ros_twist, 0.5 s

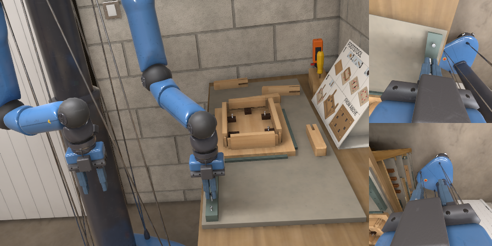R 306 -134 167, 0 0 -100, -50 -87 0, 40. L 448 144 67, 1 -1 -100, -65 -76 0, 8. Base. Camera 1193 -375 753, -76 47 -44, 58 80 -13

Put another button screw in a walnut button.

right_twist: {linear: {x: 0.000, y: 0.000, z: 0.000}, angular: {x: 0.00, y: 0.00, z: 0.00}}
right_gripper: {position: 0.040}
left_twist: {linear: {x: -0.096, y: 0.136, z: 0.148}, angular: {x: 0.00, y: 0.01, z: 0.00}}
left_gripper: {position: 0.000}
cmd_vel: {linear: {x: 0.000, y: 0.000}, angular: {z: 0.000}}
